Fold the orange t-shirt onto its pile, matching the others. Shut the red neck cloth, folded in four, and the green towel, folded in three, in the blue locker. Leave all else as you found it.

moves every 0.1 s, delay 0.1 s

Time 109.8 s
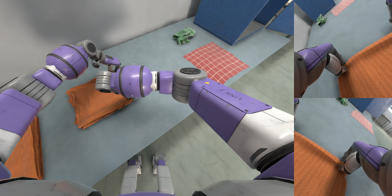C562 R478624321491599494583511554004t515531624i521549625m503550626r487547622e534562296 L450624364491599495417490446002t515468624i521451625m504451626r487452622e414561286 E500562

R499487499501500498500 L498486499501500498500
R499481499502500497500 L498480499502500497500
R498478499502500496500t507546476 L498478499502500497500
R497478498502500496500e492481508 L497478499501500497500
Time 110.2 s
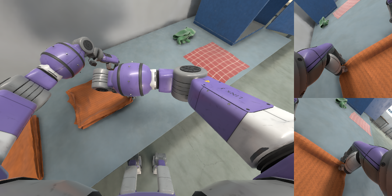C562 R478619320493600496583508554003t515531624i522549625m503550627r487547622e533560297 L450619363494600496417493445002t515467624i521450626m504451626r487452623e411560284 E500562

R496478498502500497500t507546475e491472511 L497477499502499496500
R497478499502499496500i496473485e491469510 L496478498502499496500
R496478498502499496500t507546475e489470507 L495478497502499496500
R496479498503499496500e488471506 L494479497502499496500
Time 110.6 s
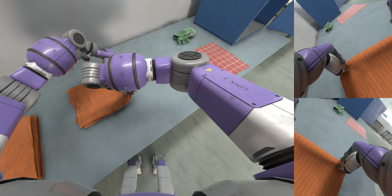C562 R477609320499600499583501555003t514532624i521549625m503550627r487547622e530550301 L449609363499600499417499444002t515467624i521450626m504451626r487452623e406558282 E500562

R495479498503499496500e487472504 L493479497503499496500
R494479497502499496500e486473502 L493479496503499496500
R494478497502499496500e486474500 L492479496502499496500
R494479497502499496500e486475498 L491480496502499496500
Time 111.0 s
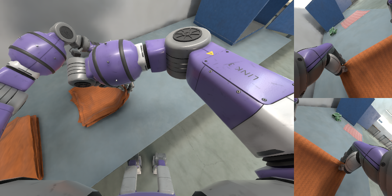C562 R475599319505600504582494556003t514532624i521549625m503550627r487547622e524538302 L446599361505600503418506443002t515467624i521450626m504451626r487452623e401555278 E500562

R495483498502500496500e487479497 L493483497502499496500
R496488499501500497500e489485497 L494488497502499497500
R497494499 L497494498
hold
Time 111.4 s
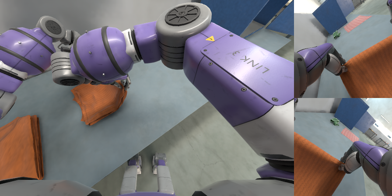C562 R473592318510599507581488557003t514532624i521549625m503551627r487547622e519529302 L443593360510599507419512442002t515467624i521450626m504451626r487452623e397553275 E500562

R500500500
hold
hold
hold
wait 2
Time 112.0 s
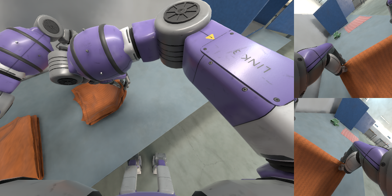C562 R473592318510599506581488557003t514532624i521549625m503551627r487547622e519528301 L443592360510599507419512442002t515467624i521450626m504451626r487452623e397553275 E500562

R500500500501500500500
hold
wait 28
R500494500500498499500 L498495500501499499500
R500488501501497498500e498488500 L496488499501497498500
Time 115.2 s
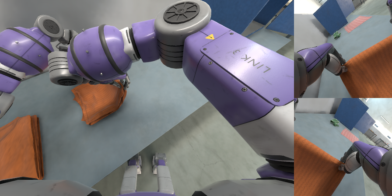C562 R473592318510599507581488557003t514532624i521549625m503551627r487547622e519529301 L443592360510599507419512442002t515467624i521450626m504451626r487452623e397553275 E500562

R500481502502495498500e498479500 L494481497502495498500
R499477502503494497500e501479500 L492477497503494498500
R500474504503494497500e499478499 L491475497503494497500
R499475504503493497500e499477498 L490474496502494497500
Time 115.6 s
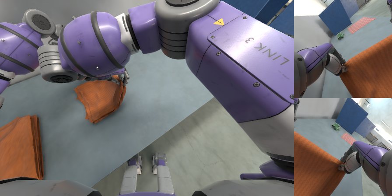C562 R473584319513599511577483562003t515532624i521549625m503551627r487547622e518521301 L441584359513599511424516438002t515467624i521450626m504451626r487452623e393551271 E500562

R499475505503492497500e501478498 L490474496503493497500
R500476505503492497500e503482499 L490476496503492496500
R500474507504491496500e505482499 L489475495503491496500
R500475507504490496500e504481498 L488475494504490497500
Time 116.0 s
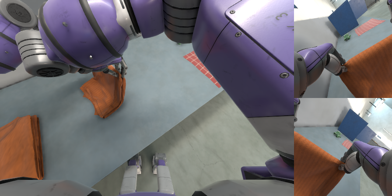C562 R473573321515597517568477569003t515532624i521549625m503551627r487547622e519512301 L436573358516597516431523431002t515467624i521450626m504451626r487451623e389547266 E500562

R499476507504491497500e506484499 L488476494504490497500
R499476508504491497500 L488477494504490497500
R499477509504490497500 L488477494504490497500
R499475510504489497500 L488474494504489497500
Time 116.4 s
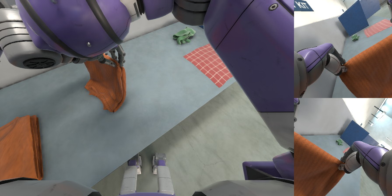C562 R472562325517595525557470577003t516532624i521549625m503551627r487547622e521505300 L431562355517595524444530423002t514467624i521450626m504451626r487451623e383541259 E500562

R498476510505488497500e511487500 L488476494504489497500
R498476511505488498500e513492502 L488477494505489497500
R498477511505489498500e513493502 L488477493505489498500
R498477512505489498500e512492501 L489477493505489498500
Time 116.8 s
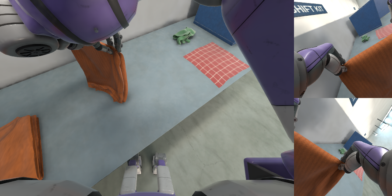C562 R471552330516593534541462583002t516533624i521550625m503551627r487547622e526499300 L426552353517593534459537417002t514467624i521450626m504450627r487451623e380535251 E500562

R497477512505488498500e513487499 L489476493505488498500
R496478512505488498500e512486498 L490479493505488498500r502508495
R496477513506488499500e514491500 L490477492505488498500
R495476513506488499500e516498503 L490477491505488499500
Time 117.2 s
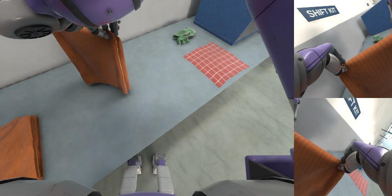C562 R470542335512589543525455586002t517533624i521550626m503551627r487547622e531494300 L421542350513589543475545414001t514467624i521450626m504450627r487451623e377529244 E500562

R495477511504488499500 L491477490504488499500
R495478510502488500500 L492476490502487500500
R494477509501487500500 L492477488501487500500
R495478509501488500500 L493479488500488500500
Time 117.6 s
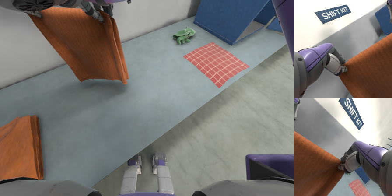C562 R467531341505586550509450586002t517533624i521550626m503550627r487547622e538492301 L417532346505587550492550414002t514467624i521450626m504451627r487453621e376524239 E500562

R496481507501490500500 L494482489500490500500
R497488504500493500500 L497488492500494500500
R498493502 L498493496500496500500
hold
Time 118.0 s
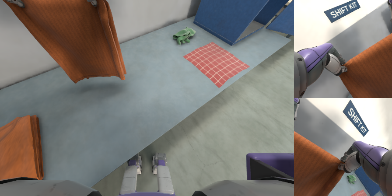C562 R465524344498586551496449586002t518533624i521550626m503550627r487547622e543490300 L414524342498586550504550414002t514467624i521450626m504451627r487453621e376522238 E500562

L499500500
R500500500
hold
hold
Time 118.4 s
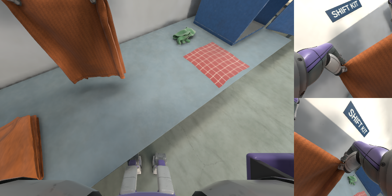C562 R465523344497586551495449586002t518533624i521550626m503550627r487547622e543490300 L414523341497586550505550414002t514467624i521450626m504451627r487453621e376522238 E500562

hold
hold
hold
hold
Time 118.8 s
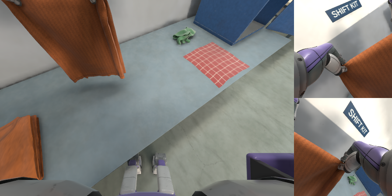C562 R465523344497586551495449586002t518533624i521550626m503550627r487547622e543490300 L414524341497586550505550414002t514467624i521450626m504451627r487453621e376522238 E500562

hold
hold
hold
hold
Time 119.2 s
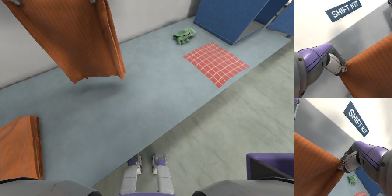C562 R465523344497586551495449586002t518533624i521550626m503550627r487547622e543490300 L414524341497586550505550414002t514467624i521450626m504451627r487453621e376522238 E500562

hold
hold
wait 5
R502496501 L503496501500501500500
R505493502501501500500 L506492503
